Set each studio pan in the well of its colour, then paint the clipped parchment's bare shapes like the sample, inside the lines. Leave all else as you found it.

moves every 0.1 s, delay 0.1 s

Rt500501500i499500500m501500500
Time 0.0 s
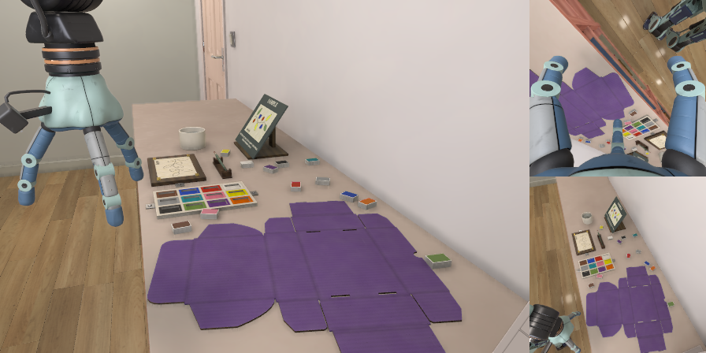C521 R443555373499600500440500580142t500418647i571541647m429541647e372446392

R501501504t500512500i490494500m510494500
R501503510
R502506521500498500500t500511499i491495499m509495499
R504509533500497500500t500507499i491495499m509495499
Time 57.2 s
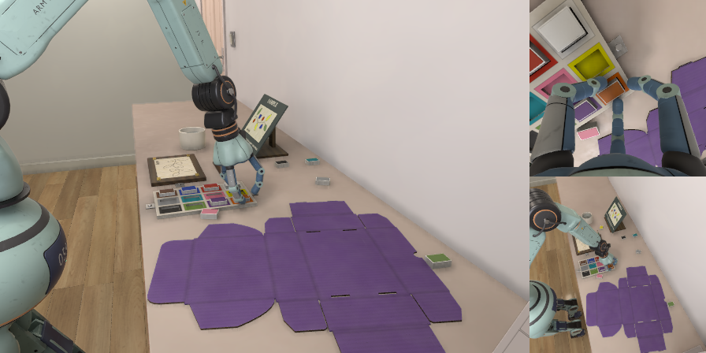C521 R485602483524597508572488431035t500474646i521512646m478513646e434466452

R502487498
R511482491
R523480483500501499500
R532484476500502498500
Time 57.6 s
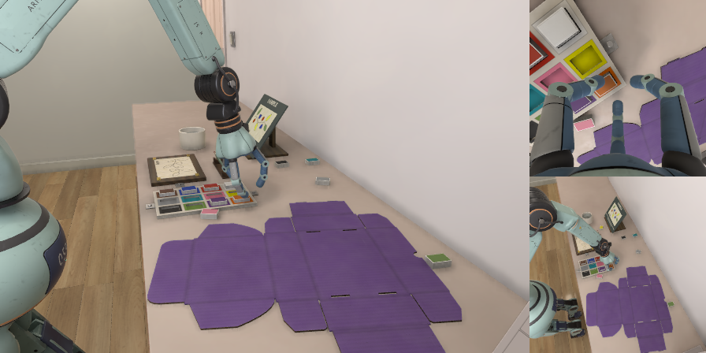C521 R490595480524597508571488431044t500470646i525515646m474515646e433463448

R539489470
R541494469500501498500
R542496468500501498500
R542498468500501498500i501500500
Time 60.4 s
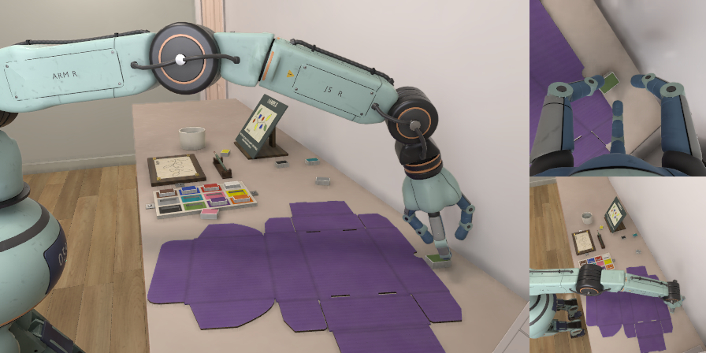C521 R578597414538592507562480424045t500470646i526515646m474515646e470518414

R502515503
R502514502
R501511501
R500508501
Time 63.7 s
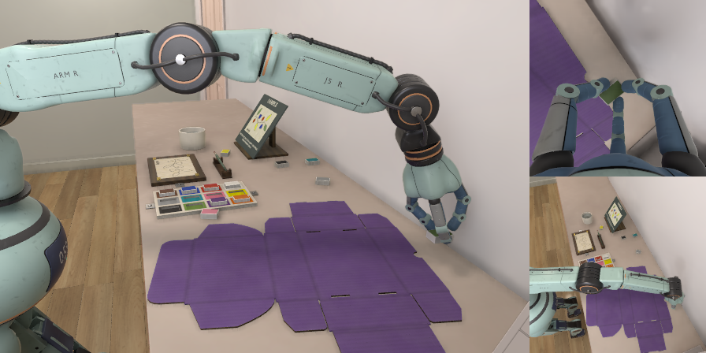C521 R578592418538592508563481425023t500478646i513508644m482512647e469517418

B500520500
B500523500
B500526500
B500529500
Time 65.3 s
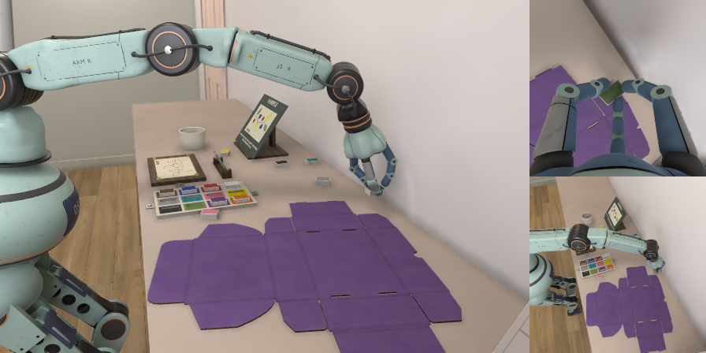C521 R561592474538592508563480425023t500478646i513508644m482511646e452517473

B500533500
B500531500
B501528501
Rm503493498 B501525501
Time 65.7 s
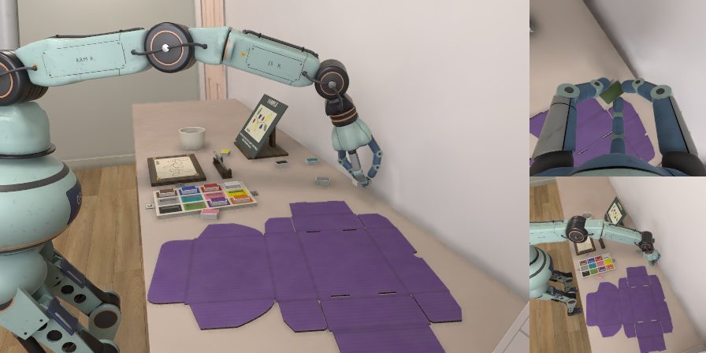C521 R557592487538592508563480425023t500478646i513508644m482511646e448517486

B500522500
B500520500
B500516500
B500513500
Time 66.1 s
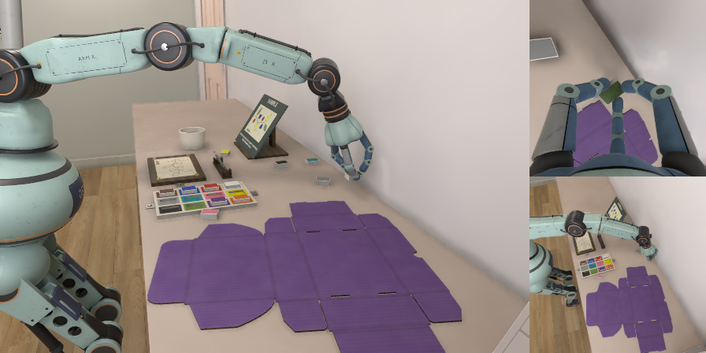C521 R555592495538592508563480425023t500478646i513508644m481511646e446517494

B500509500
B500505500
hold
hold
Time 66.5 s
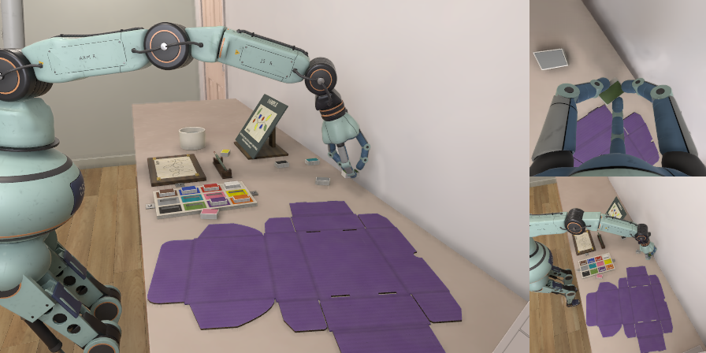C521 R554592498538592508563480425023t500478646i513508644m481511646e445517497

hold
hold
hold
R494500499
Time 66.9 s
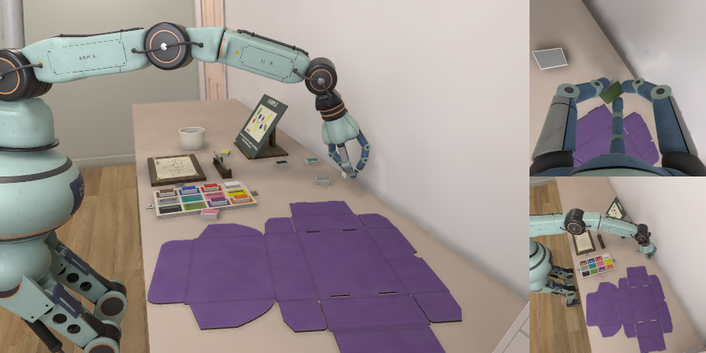C521 R554592498538592508563481425023t500478646i513508644m481511646e445517497

R486500496
R474499493
R462500491500499500500t500504499m505494497
R454499488500498500500
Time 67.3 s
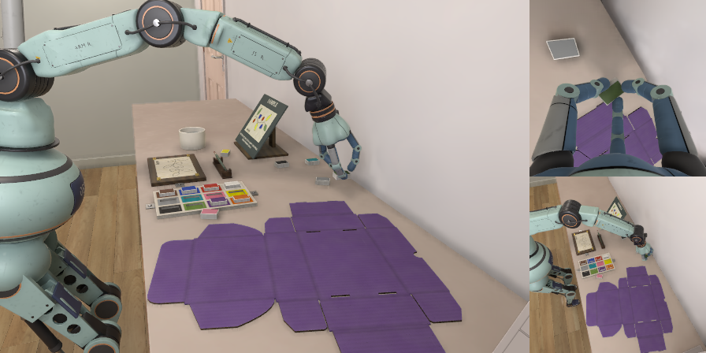C521 R543592495538592508563480425023t500478646i513508644m481511646e440499496

R450500487
R449502488500499501500
R448502487
R448501487500498502500
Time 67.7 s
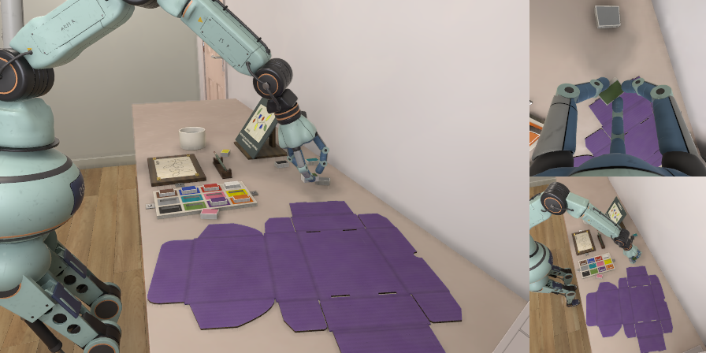C521 R522592489539592509564480426023t500477647i513508644m482510646e430480494

R448501488
R448502487500498501500
R449502488
R449502487500499501500
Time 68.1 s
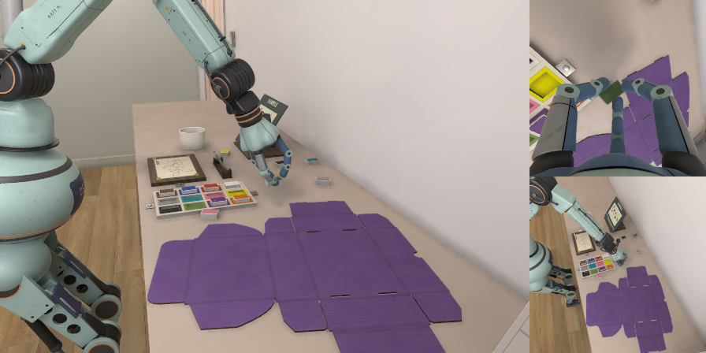C521 R499592484538592510566480428023t500477647i513508644m482510646e420468492

R449502487500498501500
R448502487
R450503488500498501500
R451505488
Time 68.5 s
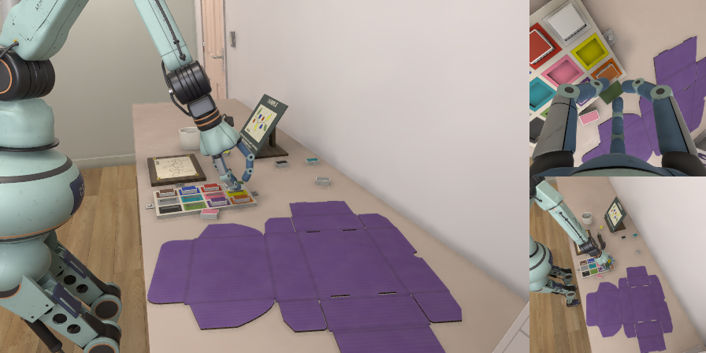C521 R477592478538592511568480430023t500477647i513508644m482510646e411460489

R452506489500498500500
R460508490
R470510493
R482510496
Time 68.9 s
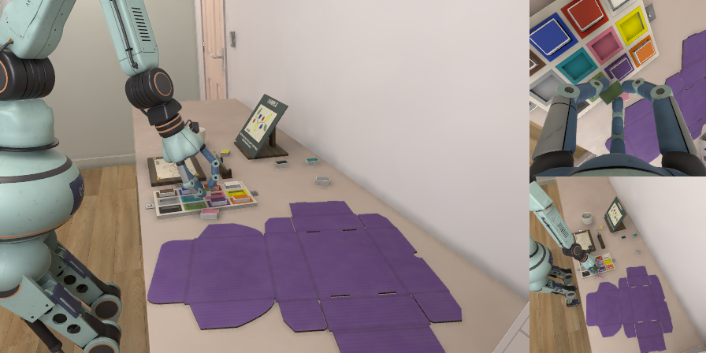C521 R459595474538592511569480431023t500477647i513508644m482510646e407458485

R493509498
R498506500500500501500
hold
R500501500
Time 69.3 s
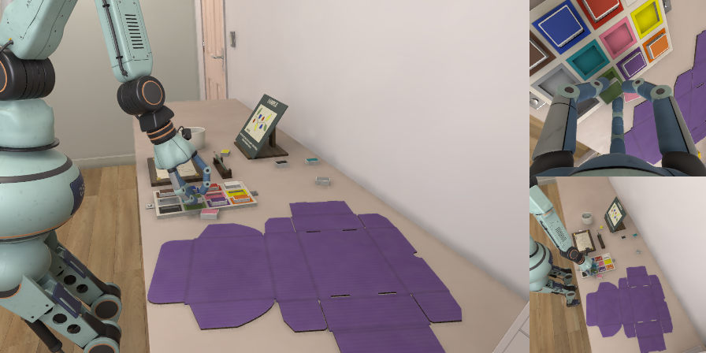C521 R457598473537592511569481431023t500477647i513508644m482510646e408459484

hold
hold
hold
R501504503500499500500
R501508505
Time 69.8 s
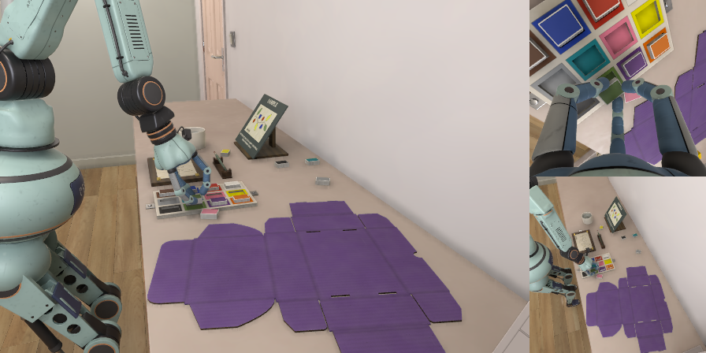C521 R457598474537592511569481431023t500477647i513508644m482510646e409459484

R501508504500499500500
R500505502
R500503500
R500502500
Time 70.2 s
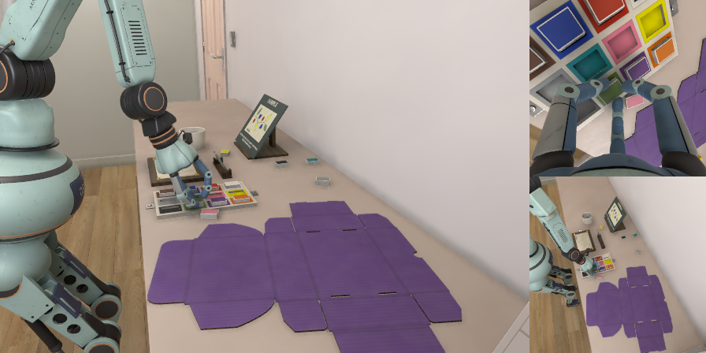C521 R458601475537592512570481432023t500477647i513508644m482510646e411461484

R500502500
hold
hold
hold
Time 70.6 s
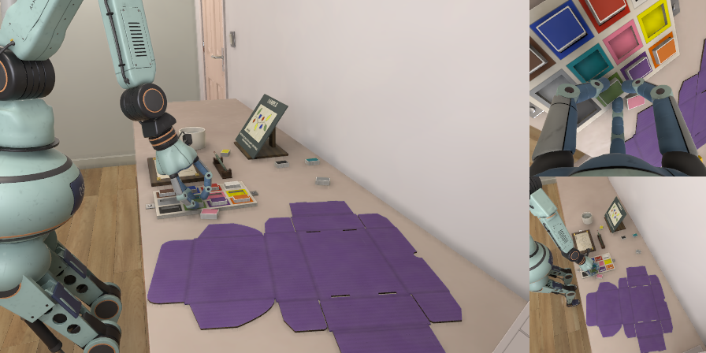C521 R458602475537592512570481432023t500478646i513508644m482511646e411461484

hold
Rt500502499m502497499
Rt500499500m501500500
Rt500498500i502501500m498501500
Rt500495500i504502500m496501500
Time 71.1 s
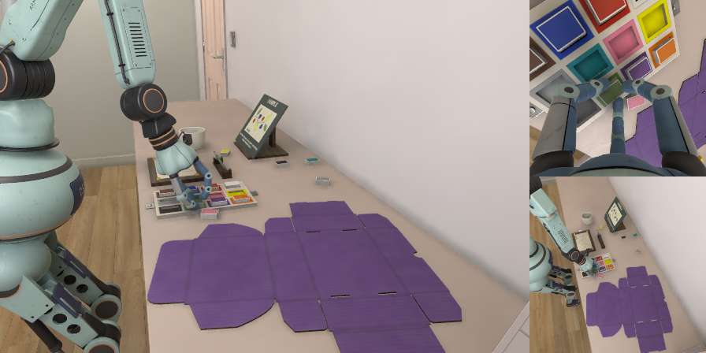C521 R458602475537592512570481432024t500478646i513508644m481512647e411461484

hold
Rm497501500
Rt500496501
Ri501501500m498501500
Rt500496501m498501500
hold
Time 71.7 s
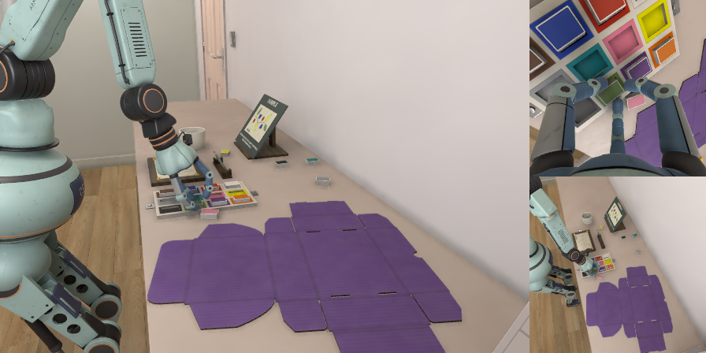C521 R458602475537592512570481432032t500475646i517510644m477514646e411461484

Rt500495502
hold
Rt500495502
R500497500t500490502i506504502m497501501
R500491500t500489502i508504502
R506485504t500493501i507504502
R517480511t500502499i505502501m499501500
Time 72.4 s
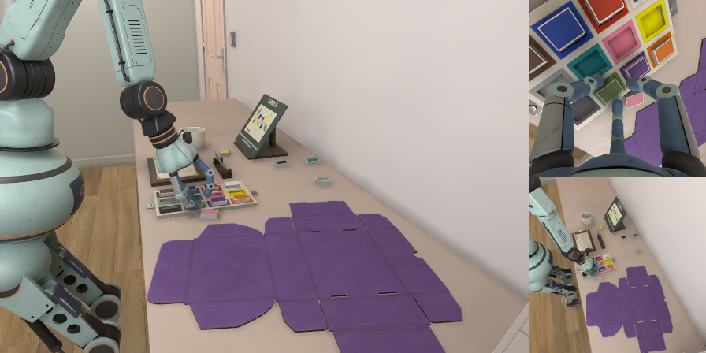C521 R458599475537592512570481432044t500465648i523513646m474514647e409459485

R529480519t500504499
R538486526t500504499
R543493529i501501500
R544496530
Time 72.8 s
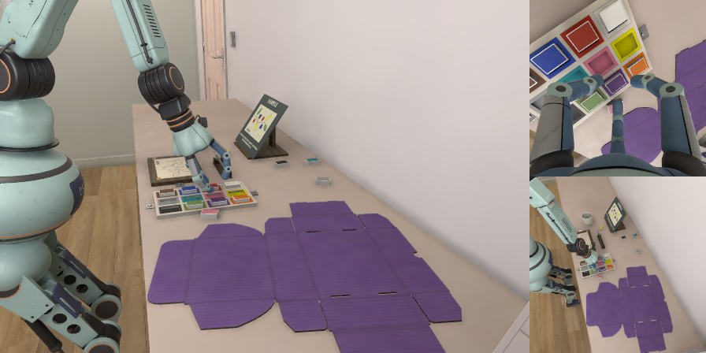C521 R471592484537592512570480432045t500468647i526515646m474515647e410459493

R543497529t500501500
R542499530
R542499532
R541499534
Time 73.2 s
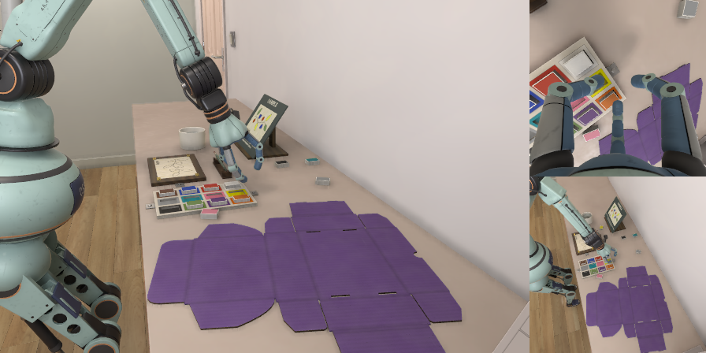C521 R490592497537592511570480432045t500469647i526515646m474515647e417464499

R539499535
R537500536
R536500539501501499500
R534500540
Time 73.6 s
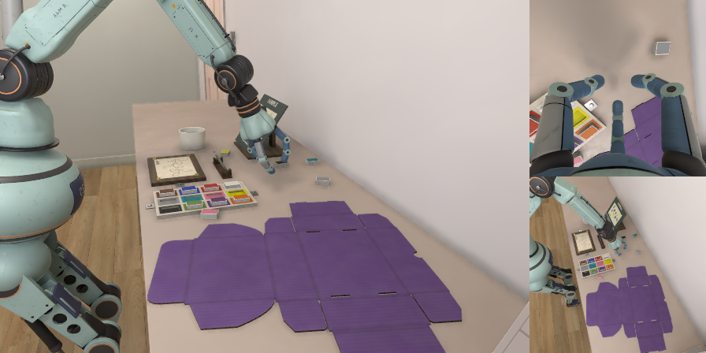C521 R507592513537592511570481432045t500470647i526515646m474515647e424472506

R531499541
R529499542
R529500544
R528501543
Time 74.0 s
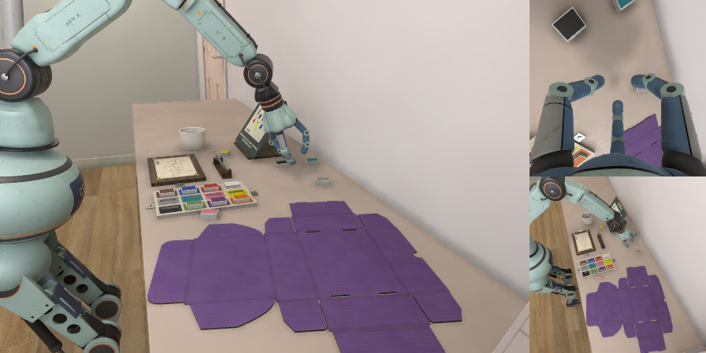C521 R520591531537592511570481431045t500470647i526515646m474515647e430482515

R527501544
R526502543
R523505538
R519507530
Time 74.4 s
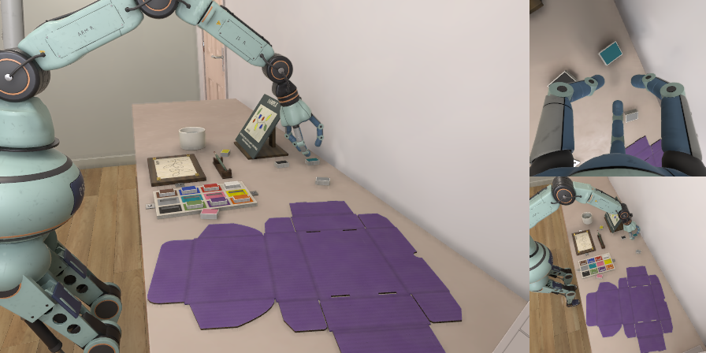C521 R532592550537592511570481431045t500470647i527515646m474515647e435495523

R513508522
R507509511
R502507504
R501503501500500500500
